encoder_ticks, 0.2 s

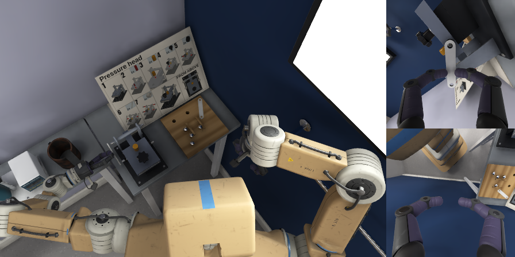R joints 153 10 -104 102 -72 60 140, 281 -100 1132, -4 0 -100, 71 70 -3, 27, tips 0 -22 130, 0 22 131. L joints 61 91 -128 103 55 44 35, 330 376 932, 65 -76 -2, 46 41 -79, 12, tips 0 15 130, 0 -13 131. Torso joints 449. Base. Camera -49 28 2080, 41 5 -91, 11 -99 0
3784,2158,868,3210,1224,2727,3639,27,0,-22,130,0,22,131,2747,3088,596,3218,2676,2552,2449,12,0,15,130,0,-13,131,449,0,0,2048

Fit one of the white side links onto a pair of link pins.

3784,2158,868,3210,1224,2727,3639,27,0,-22,130,0,22,131,2747,3083,598,3225,2671,2539,2443,0,0,8,126,0,-2,125,449,0,0,2048
